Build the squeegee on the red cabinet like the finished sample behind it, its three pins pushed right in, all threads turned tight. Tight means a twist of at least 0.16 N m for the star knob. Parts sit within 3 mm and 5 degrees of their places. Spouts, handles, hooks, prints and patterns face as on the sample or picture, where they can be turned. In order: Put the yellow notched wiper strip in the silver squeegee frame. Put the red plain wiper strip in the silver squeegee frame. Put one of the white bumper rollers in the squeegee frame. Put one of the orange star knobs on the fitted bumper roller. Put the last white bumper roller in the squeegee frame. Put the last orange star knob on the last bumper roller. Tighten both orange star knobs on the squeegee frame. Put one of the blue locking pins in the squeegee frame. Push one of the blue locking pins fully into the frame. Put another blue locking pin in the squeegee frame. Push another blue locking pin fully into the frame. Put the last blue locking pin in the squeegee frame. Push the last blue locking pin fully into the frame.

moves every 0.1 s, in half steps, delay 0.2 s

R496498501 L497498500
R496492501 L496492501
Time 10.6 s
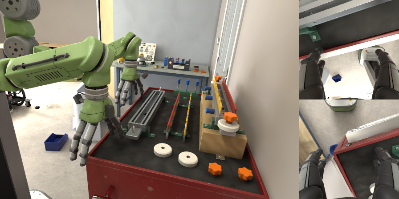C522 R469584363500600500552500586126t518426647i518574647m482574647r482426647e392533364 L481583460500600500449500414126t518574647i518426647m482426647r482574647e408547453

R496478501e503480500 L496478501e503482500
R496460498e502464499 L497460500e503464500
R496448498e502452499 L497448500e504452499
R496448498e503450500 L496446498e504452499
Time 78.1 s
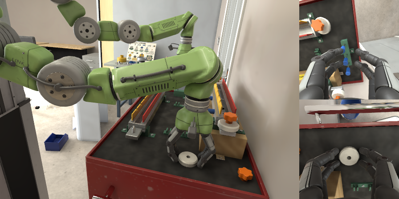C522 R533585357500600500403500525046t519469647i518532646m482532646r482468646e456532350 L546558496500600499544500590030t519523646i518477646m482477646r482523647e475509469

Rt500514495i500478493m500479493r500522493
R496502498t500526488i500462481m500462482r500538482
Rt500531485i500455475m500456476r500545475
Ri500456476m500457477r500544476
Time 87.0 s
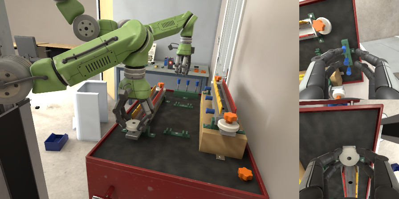C522 R492573379500600501403500525032t519477645i518525645m482525645r482474645e424533352 L546558495500600500544500590030t519523646i518477646m482477646r482523647e475509469

Ri501457478m501457477r501543477
Ri501457478m501457477r501543477
Ri501457477m501457477r501543476
R500496503i501457477m501457477r501543476
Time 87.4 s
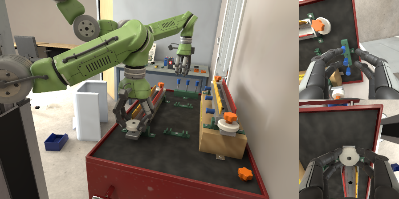C522 R492573379500600501403500526032t519477645i518525645m482525645r482474645e423533352 L546558496500600500544500590030t519523646i518477646m482477646r482523647e475509469

R500492503502500499500i501457477m501457477r501543476
Ri501457477m501457477r501543476
R501496504i501457477m501457477r501543476
R499500506i501457477m501457477r501543476
R500500507i501457478m501457477r501543477
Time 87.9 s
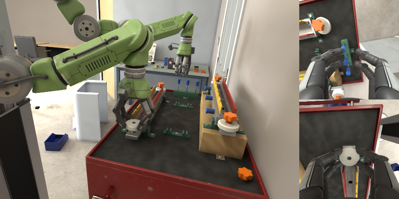C522 R492573379500600501403500526032t519477645i518525645m482525645r482474645e423533352 L546558495500600500544500590030t519523646i518477646m482477646r482523647e475509469

R500504507i501457477m501457477r501543476
R498500501500500500500i501457477m501457477r501543476
Ri502457478m501457477r501543477
Ri502457478m502458477r501543477
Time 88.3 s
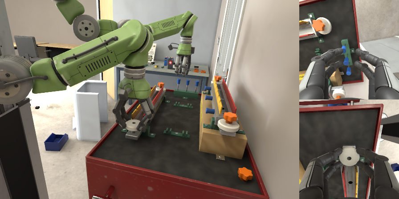C522 R492573379501600501403500526032t519477645i518525645m482525645r482474645e424533352 L546558495500600500544500590030t519523646i518477646m482477646r482523647e475509469

Ri502457477m502457477r501543476
Ri502457477m502457477r502543476
Ri502457477m502457477r502543476
Ri502457477m502457477r502543476
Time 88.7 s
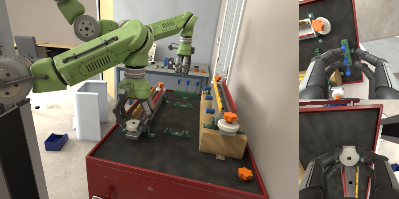C522 R492573379500600501403500526032t519477645i518525645m482525645r482474645e423533352 L546558496500600500544500590030t519523646i518477646m482477646r482523647e475509469

R500496500i502457477m502457477r502543476
R498492497i502457477m502457477r502543476
Ri502457477m502457477r502544476
R497498500i502457478m502457477r502543477
R497506500i502457478m502457477r502543477
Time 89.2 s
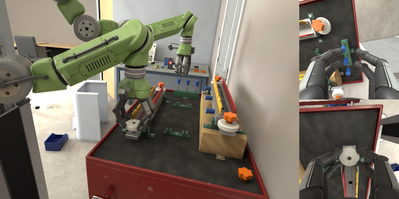C522 R493573379500600501403500526032t519477645i518525645m482525645r482474645e423533352 L546558496500600500544500590030t519523646i518477646m482477646r482523647e475509469

R497508500i502457477m502457477r502543476
R499508498i502457478m502457477r502543477
R499510498i502457478m502457477r502543477
R499514498i502457477m502457477r502543476
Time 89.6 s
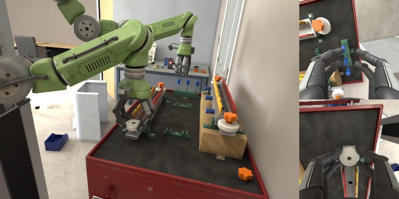C522 R492573379501600501403500526032t519477645i518525645m482525645r482474645e423533352 L546558496500600500544500590030t519523646i518477646m482477646r482523647e475509469

R499498498t499527488i502457477m502457477r502543476
Ri502457477m502457477r502543476
Rt499529486r500543477
hold
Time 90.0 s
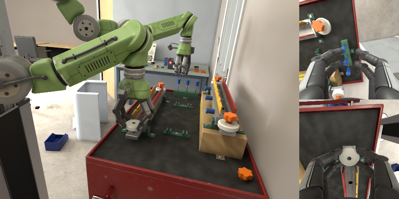C522 R492573379501600501403500526032t519477645i518525645m482525645r482474645e423533352 L546558496500600500544500590030t519523646i518477646m482477646r482523647e475509469

hold
R497498500
hold
R497494500
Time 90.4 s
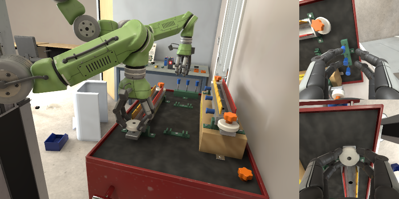C522 R493573379500600501403500526032t519477645i518525645m482525645r482474645e423533352 L546558496500600500544500590030t519523646i518477646m482477646r482523647e475509469

R498494497
R497494495
R495498493
hold
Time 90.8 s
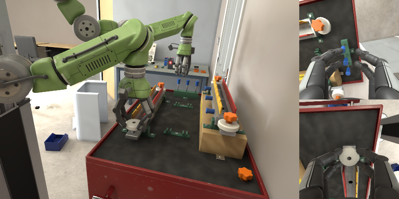C522 R493572379501600501403500526032t519477645i518525645m482525645r482474645e423533352 L546558496500600500544500590030t519523646i518477646m482477646r482523647e475509469

hold
hold
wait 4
R497502500
hold
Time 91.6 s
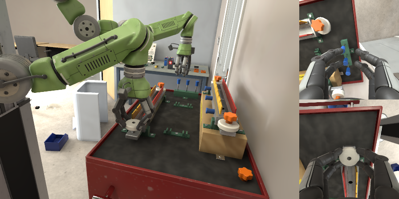C522 R492572378500600501403500526032t519477645i518525645m482525645r482474645e423533351 L546558496500600499544500590030t519523646i518477646m482477646r482523647e475509469

hold
hold
R499500498502500499500
R498500497
R498500497503500500500
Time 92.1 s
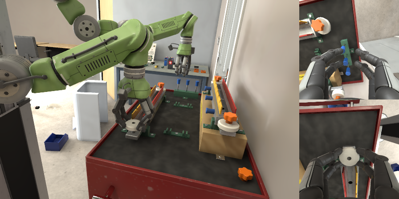C522 R492573378500600501403500526032t519477645i518525645m482525645r482474645e423533351 L546558496500600499544500590030t519523646i518477646m482477646r482523647e475509469

R496500498
R497502500
R498502501
R498504501
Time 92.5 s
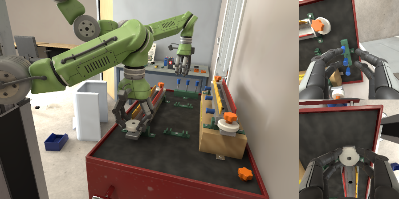C522 R492573378500600502403500526032t519477645i518525645m482525645r482474645e423533351 L546558496500600499544500590030t519523646i518477646m482477646r482523647e475509469

R497508500
R497512500
R498514501
R498510501
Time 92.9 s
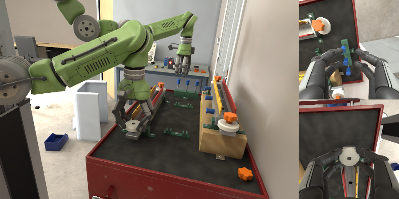C522 R492574378500600502403500526032t519477645i518525645m482525645r482474645e423534351 L546558496500600500544500590030t519523646i518477646m482477646r482523647e475509469

R497508500
R497508500t500517494i500474490m500474490r500526490
Rt500502500i500497500m500497500r500503500
R497502500t500499500i500501500m500501500r500499500
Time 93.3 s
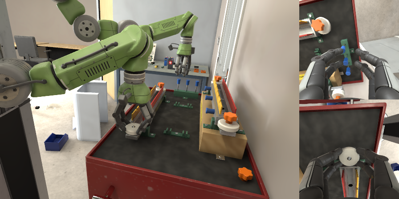C522 R492576378500600502403500526032t519477645i518525645m482525645r482474645e422535351 L546558496500600500544500590030t519523646i518477646m482477646r482523647e475509469

Rt499499500i500501500m500501500r500499500
Rt499499500i500501500m500501500r500499500
Rt500498500i500501500m500502500r500499500
Rt500494500i500505500m500506500r500495500
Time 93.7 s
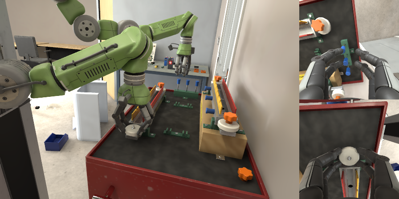C522 R492577378500600502403500526038t519474646i518528646m482527646r482472646e422536351 L546558496500600499544500590030t519523646i518477646m482477646r482523647e475509469

Rt500492500i500507500m500507500r500493500
Ri500505500m500505500r500495500
Rt499497501m500502501
R499492498r500500501
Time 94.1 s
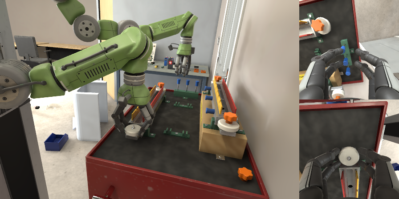C522 R492577378500600502403500526047t519469646i518532646m482532646r482468646e422536351 L546558496500600499544500590030t519523646i518477646m482477646r482523647e475509469

R500480497i500500501
R503468493502506499500
R509462489502512499500t500504500i500496501m500495500r500504500
R517468483503520500500t500510500i500490500m500490500r500510500
